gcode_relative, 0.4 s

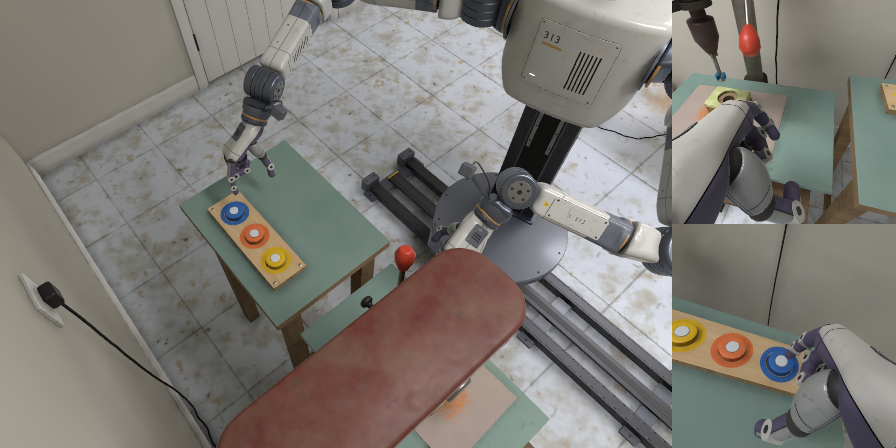R 618 -484 808, 14 33 -93, 93 -37 0, 53, tips 17 0 124, 15 94 125, 6 43 73, -10 40 63, -22 40 57. L 557 -49 812, 15 -55 -82, -97 -26 0, 33, tips 15 -14 109, 16 -80 109, 6 -44 74, -10 -40 66, -22 -40 59. Base. Camera 1076 112 1734, -43 -33 -84, -58 81 -3

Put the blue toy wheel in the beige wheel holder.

T1 G91 G1 X-68.4 Y18.3 Z19.4 A0.0 B0.0 C0.0 S54.7
T1 M100 (middle) 0.0 0.7 1.1
T1 M100 (ring) 0.1 0.0 2.4
T1 M100 (little) -0.3 -0.4 1.2
T2 G91 G1 X0.0 Y0.0 Z0.0 A0.0 B0.0 C0.0 S33.3
